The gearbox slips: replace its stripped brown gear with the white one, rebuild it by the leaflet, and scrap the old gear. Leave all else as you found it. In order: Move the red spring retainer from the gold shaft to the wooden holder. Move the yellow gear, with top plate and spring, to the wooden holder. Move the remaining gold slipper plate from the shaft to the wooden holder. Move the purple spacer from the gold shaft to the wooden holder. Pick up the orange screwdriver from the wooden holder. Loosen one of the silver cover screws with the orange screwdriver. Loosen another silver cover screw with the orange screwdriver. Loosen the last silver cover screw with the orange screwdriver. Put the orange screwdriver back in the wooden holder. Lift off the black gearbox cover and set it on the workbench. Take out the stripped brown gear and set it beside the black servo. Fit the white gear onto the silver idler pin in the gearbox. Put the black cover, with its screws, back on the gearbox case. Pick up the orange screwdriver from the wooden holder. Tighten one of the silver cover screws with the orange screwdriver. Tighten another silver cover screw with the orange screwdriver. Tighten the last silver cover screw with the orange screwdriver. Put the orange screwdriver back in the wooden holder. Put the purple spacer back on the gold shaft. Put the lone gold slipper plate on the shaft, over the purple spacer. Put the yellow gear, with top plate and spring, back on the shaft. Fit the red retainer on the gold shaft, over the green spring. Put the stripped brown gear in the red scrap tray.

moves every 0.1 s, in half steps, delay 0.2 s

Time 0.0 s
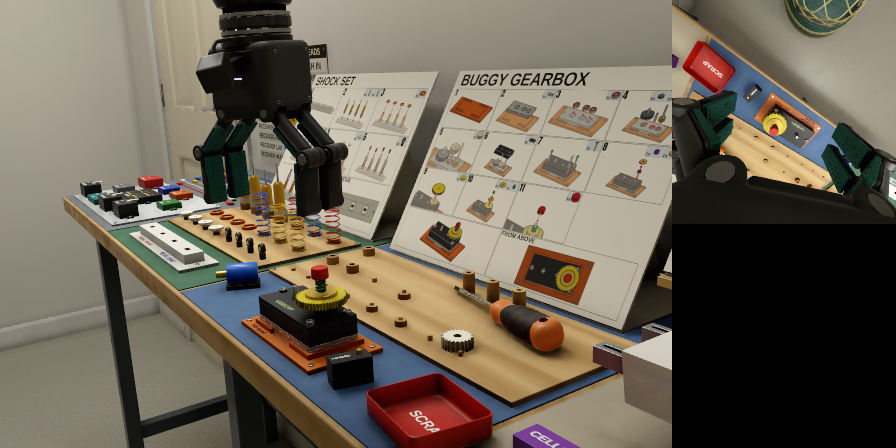C514 R483533406500600499423501564112e493445290

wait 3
Re502494502
hold
Re503488504
R498502500e503486505
Re503482505
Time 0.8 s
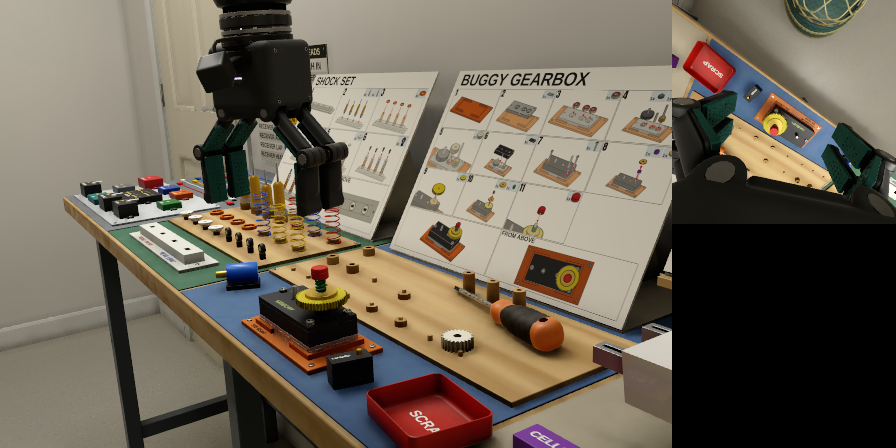C514 R483533406500600499423500564112e494444290

Re505484505
Re506482507
Re506478507
Re506476509
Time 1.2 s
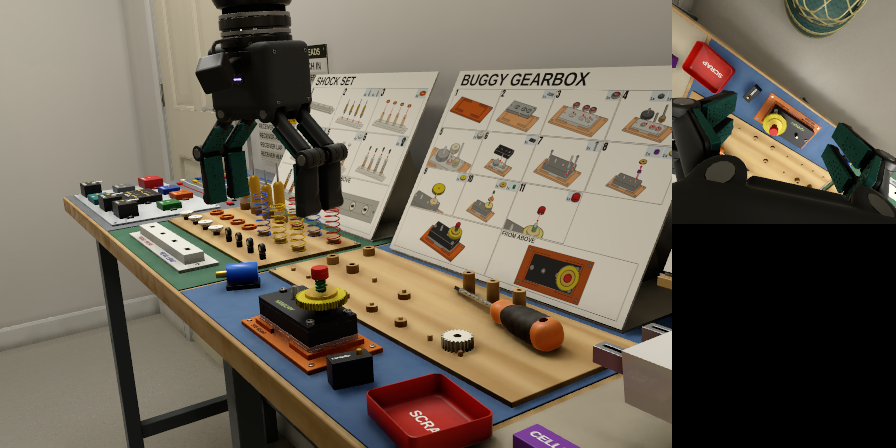C514 R482533406500600499423501564112e494441291

R500500500e506474509
Re506472511
Re506470511
Re507470513
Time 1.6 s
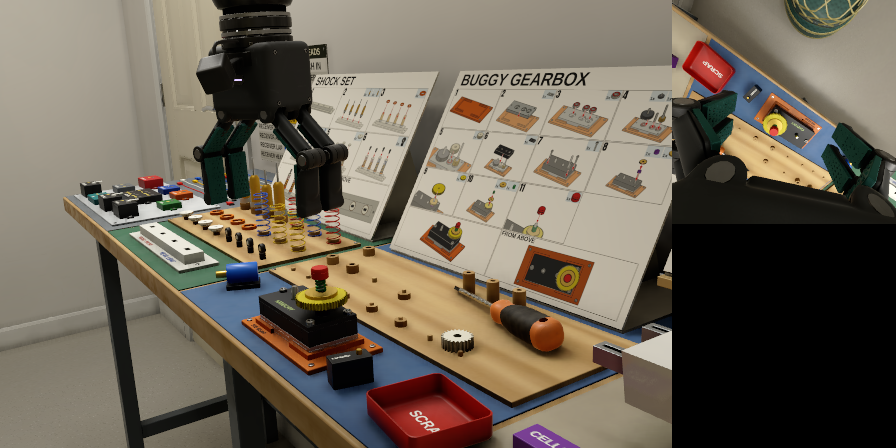C514 R483533406500600499423500564112e496434294

Re509470513
Re509468514
Re507466515
Re508466517
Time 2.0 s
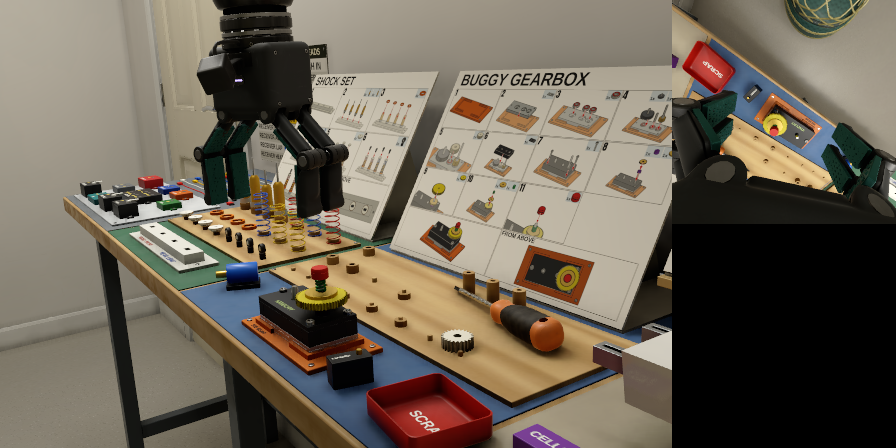C514 R483533406500600499423501564112e497429296

Re508468517
R500500502e506468517
Re506470517
Re506470517
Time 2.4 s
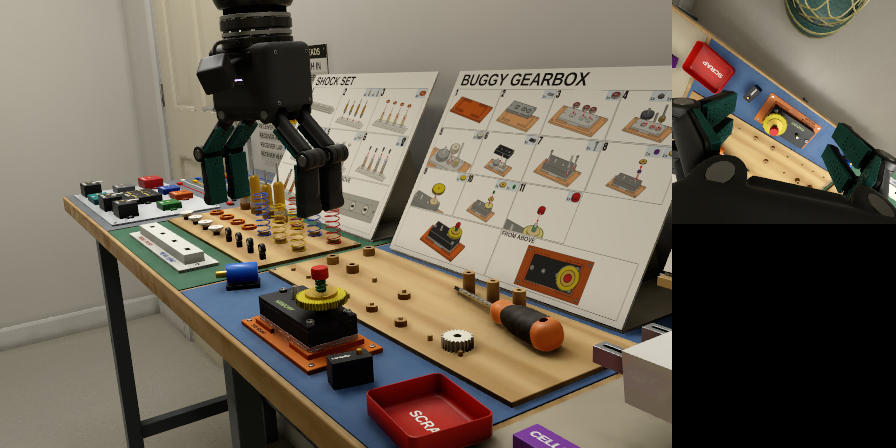C514 R483533406500600499423500564112e499422299

Re506468517
Re506468517
Re506470517
Re506472517
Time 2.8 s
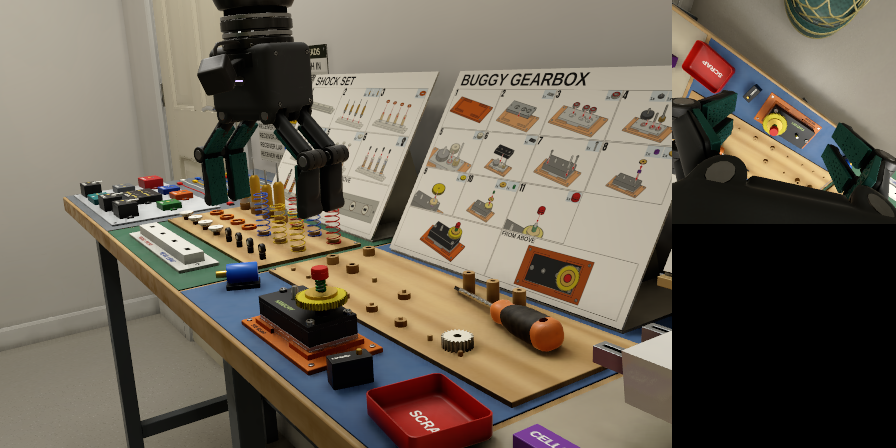C514 R482533406500600499423500564112e500414304

R500498500e506472517
Re506470519
Re506470521
Re504470522
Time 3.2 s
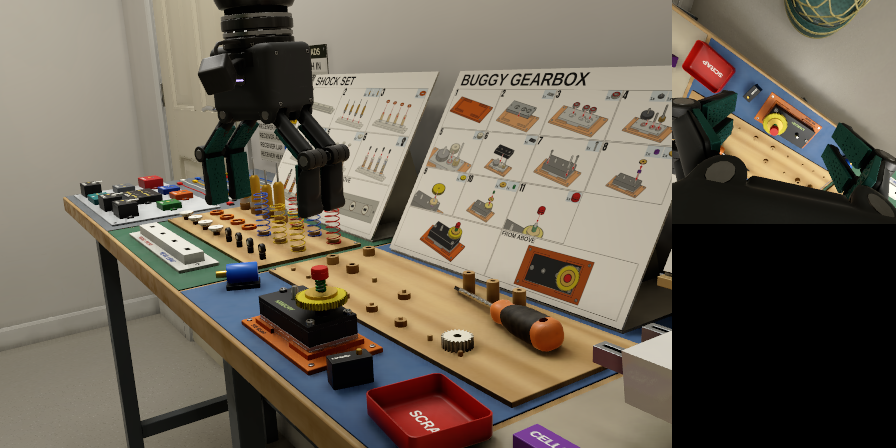C514 R483533406500600499423500564112e501409307

Re504470522
Re505472524
Re504472522
Re504472522
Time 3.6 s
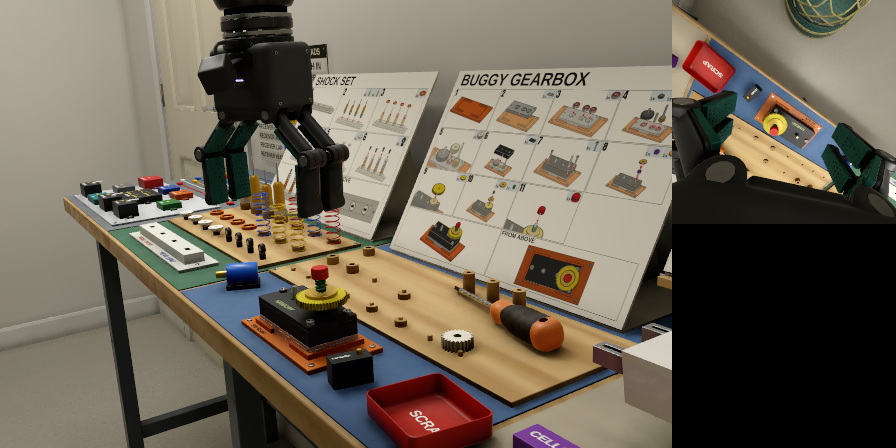C514 R483533406500600499423501564112e502403312

Re505472524
Re504474522
Re502478518
Re501484514
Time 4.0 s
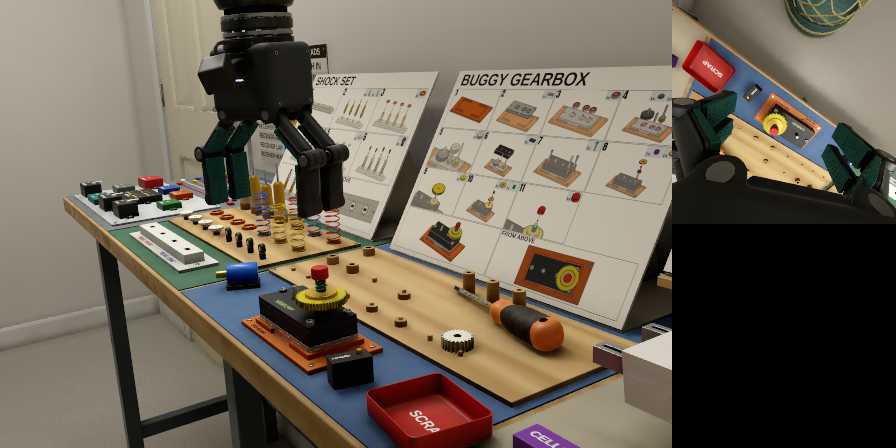C514 R483533406500600499423500564112e504396318

Re502486512
R500496500e502486512
Re502488510
hold
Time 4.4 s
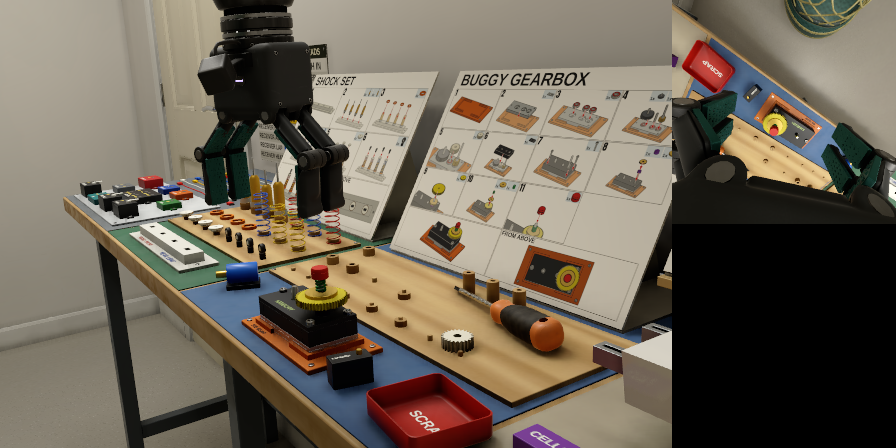C514 R482533406500600499423500564112e504393320

Re499492506
R500498500
hold
hold
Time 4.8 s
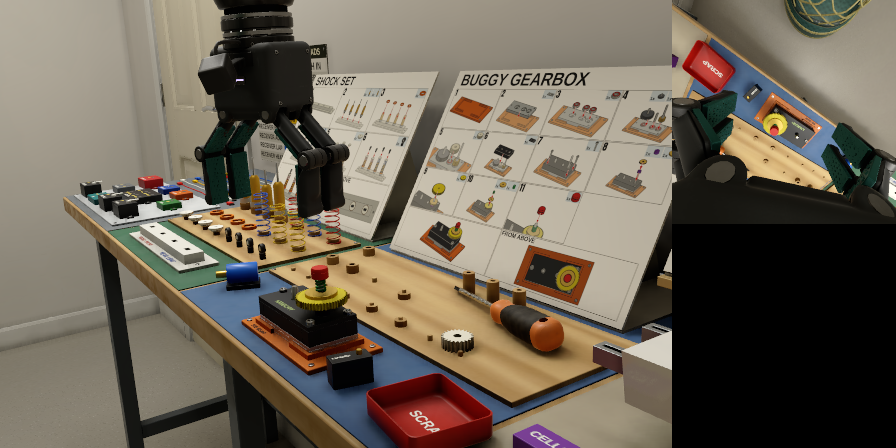C514 R483533406500600499423500564112e504391322

hold
R506498507500478500460
R511498514500454500460
R518500519500434500460e541538490
R521502522500422500471e547548488
